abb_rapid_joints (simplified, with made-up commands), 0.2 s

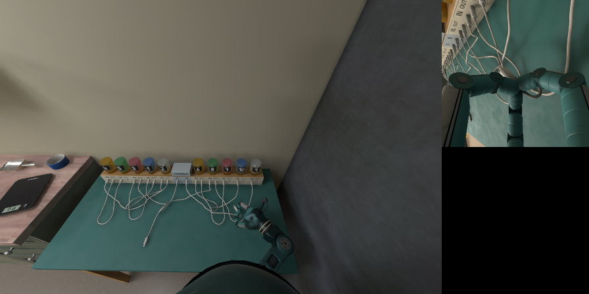R joints 31 -1 90 90 -83 98, 450 41 60, 38 68 -63, -48 -43 -76, 0, tips 0 -4 134, 9 5 138, -9 5 138. Torso joints 720. Base. Head 17 43. Camera 109 25 801, 70 22 -68, 30 -96 0
MoveAbsJ [30.5,-1.4,90.3,90.4,-83.5,98.1], v10, fine, tool0;
g_MoveTo 0.0;
Set_thumb [0.0,-3.8,133.7];
Set_index [9.1,5.2,138.2];
Set_middle [-9.2,5.3,138.0];
Set_torso [720.0];
Set_base [0.0,0.0,0.0];
Set_head [17.2,42.9];

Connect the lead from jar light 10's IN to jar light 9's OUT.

MoveAbsJ [30.0,1.9,87.0,90.2,-73.5,98.5], v300, fine, tool0;
g_MoveTo 20.0;
Set_thumb [0.0,13.2,118.7];
Set_index [-19.0,-10.8,106.2];
Set_middle [17.8,-10.7,107.0];
Set_head [17.1,42.9];
